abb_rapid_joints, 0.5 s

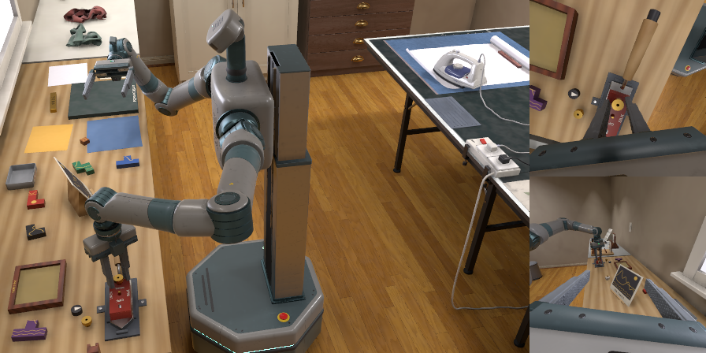R joints 33 42 8 126 -69 79 -12, 489 -197 1082, 23 95 -23, 96 -26 -11, 128. L joints -40 103 36 117 -84 82 -27, 459 496 869, 0 0 -100, -87 -49 0, 36. Torso joints 591. Base. Camera 281 1664 2016, -15 -80 -58, -98 18 1
T_ROB_R: MoveAbsJ [32.6,41.8,7.6,126.2,-69.0,78.8,-12.1], vmax, fine, tool0;
T_ROB_R: g_MoveTo 128.0;
T_ROB_L: MoveAbsJ [-40.1,102.6,36.0,116.6,-83.7,81.7,-26.7], vmax, fine, tool0;
T_ROB_L: g_MoveTo 35.8;
Set_torso [590.9];
Set_base [0.0,0.0,0.0];

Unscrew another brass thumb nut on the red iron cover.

T_ROB_R: MoveAbsJ [32.5,41.8,7.6,126.2,-69.0,78.8,-12.2], vmax, fine, tool0;
T_ROB_L: MoveAbsJ [-41.0,102.2,37.2,116.6,-83.9,82.0,-100.5], vmax, fine, tool0;
Set_base [0.0,0.2,0.0];
